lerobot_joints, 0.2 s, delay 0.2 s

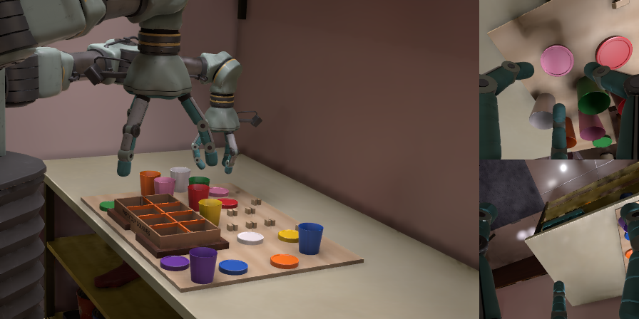R joints 112 4 -87 84 -109 120 131, 449 57 311, 0 0 -100, 0 100 0, 142, tips 0 -82 147, 71 41 147, -71 41 147. L joints 92 94 -103 40 -112 100 -114, 180 829 88, 0 -1 -100, 88 -48 0, 66, tips 0 41 147, 35 -21 146, -35 -20 147. Torso joints 360. Base. Camera 1019 -914 598, -40 88 -25, 91 42 6
{"right_j1.pos": 112.2, "right_j2.pos": 4.4, "right_j3.pos": -86.5, "right_j4.pos": 84.2, "right_j5.pos": -109.0, "right_j6.pos": 119.6, "right_j7.pos": 131.3, "right_grip.pos": 100, "right_thumb_x.pos": 0.0, "right_thumb_y.pos": -81.8, "right_thumb_z.pos": 146.7, "right_index_x.pos": 70.7, "right_index_y.pos": 40.8, "right_index_z.pos": 146.7, "right_middle_x.pos": -70.7, "right_middle_y.pos": 40.8, "right_middle_z.pos": 146.7, "left_j1.pos": 92.1, "left_j2.pos": 94.3, "left_j3.pos": -102.8, "left_j4.pos": 39.8, "left_j5.pos": -112.4, "left_j6.pos": 99.9, "left_j7.pos": -114.4, "left_grip.pos": 46, "left_thumb_x.pos": 0.0, "left_thumb_y.pos": 41.0, "left_thumb_z.pos": 146.6, "left_index_x.pos": 35.4, "left_index_y.pos": -20.8, "left_index_z.pos": 146.4, "left_middle_x.pos": -35.2, "left_middle_y.pos": -20.2, "left_middle_z.pos": 146.6, "t1.pos": 359.9, "forward.pos": 0.0, "left.pos": 0.0, "turn_left.pos": 0.0}

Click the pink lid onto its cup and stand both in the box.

{"right_j1.pos": 112.2, "right_j2.pos": 4.4, "right_j3.pos": -86.5, "right_j4.pos": 84.2, "right_j5.pos": -109.0, "right_j6.pos": 119.6, "right_j7.pos": 131.3, "right_grip.pos": 100, "right_thumb_x.pos": 0.0, "right_thumb_y.pos": -81.8, "right_thumb_z.pos": 146.7, "right_index_x.pos": 70.7, "right_index_y.pos": 40.8, "right_index_z.pos": 146.8, "right_middle_x.pos": -70.7, "right_middle_y.pos": 40.8, "right_middle_z.pos": 146.8, "left_j1.pos": 92.0, "left_j2.pos": 93.5, "left_j3.pos": -103.5, "left_j4.pos": 38.2, "left_j5.pos": -111.5, "left_j6.pos": 99.2, "left_j7.pos": -114.8, "left_grip.pos": 46, "left_thumb_x.pos": 0.0, "left_thumb_y.pos": 40.8, "left_thumb_z.pos": 146.6, "left_index_x.pos": 35.8, "left_index_y.pos": -20.6, "left_index_z.pos": 146.3, "left_middle_x.pos": -35.2, "left_middle_y.pos": -20.1, "left_middle_z.pos": 146.5, "t1.pos": 359.9, "forward.pos": 0.1, "left.pos": 0.0, "turn_left.pos": 0.0}
